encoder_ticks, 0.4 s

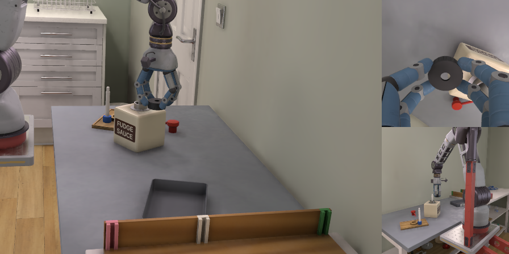R joints 12 12 120 1 48 -155, 737 -87 160, 0 1 -100, -79 61 1, 33, tips 18 -24 146, 18 25 146, -18 23 146, -18 -23 146. Torso joints 306. Camera 424 -1521 600, 26 91 -33, 96 -25 7
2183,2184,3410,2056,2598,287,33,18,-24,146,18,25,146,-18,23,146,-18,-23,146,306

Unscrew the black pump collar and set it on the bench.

2237,2266,3398,2051,2525,432,17,18,-18,144,20,15,144,-16,15,144,-16,-15,144,306
